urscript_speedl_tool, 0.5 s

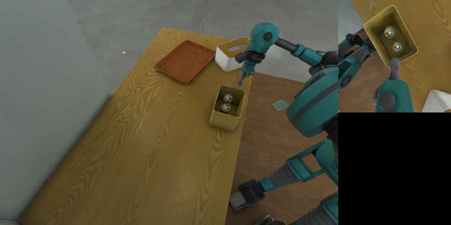R 247 506 477, -29 89 -36, -78 0 63, 40. Camera 638, -3 82 57, 100 4 0

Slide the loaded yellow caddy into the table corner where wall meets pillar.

speedl(in_tool([-0.090, 0.007, -0.026, 0.12, 0.05, 0.03]), a=5)
rq_move(0)
